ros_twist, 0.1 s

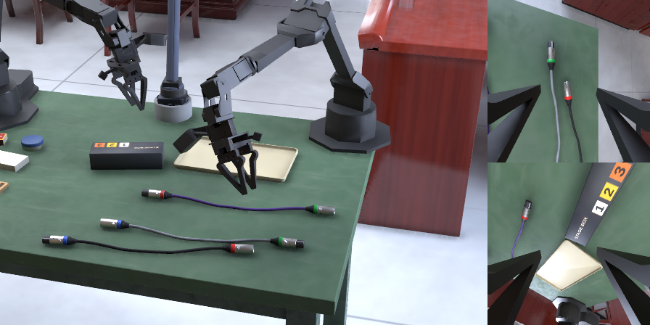R 287 -19 164, 7 31 -95, -83 -51 -23, 66. L 573 266 128, 38 35 -86, 93 -15 35, 66. Camera 1940 432 927, -87 -11 -48, -12 99 0

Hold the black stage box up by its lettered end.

right_twist: {linear: {x: -0.047, y: 0.033, z: -0.201}, angular: {x: 0.06, y: 0.64, z: -0.92}}
right_gripper: {position: 0.066}
left_twist: {linear: {x: 0.086, y: -0.042, z: -0.179}, angular: {x: 0.03, y: 0.02, z: 0.50}}
left_gripper: {position: 0.066}
